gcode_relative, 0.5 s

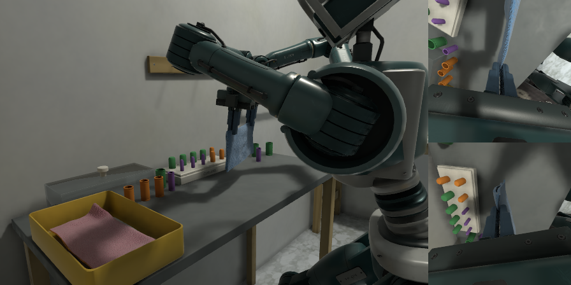R 389 -276 204, 14 1 -99, -99 -3 -14, 4. L 377 -90 203, 13 0 -99, -99 -3 -13, 4. Base. Camera 12 723 345, 46 -87 -20, -89 -46 -2

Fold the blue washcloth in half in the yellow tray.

T1 G91 G1 X0.0 Y0.0 Z0.0 A0.0 B0.0 C0.0 S0.0
T2 G91 G1 X0.0 Y0.0 Z0.0 A0.0 B0.0 C0.0 S0.0
M100 (base) 0.0 0.0 8.5
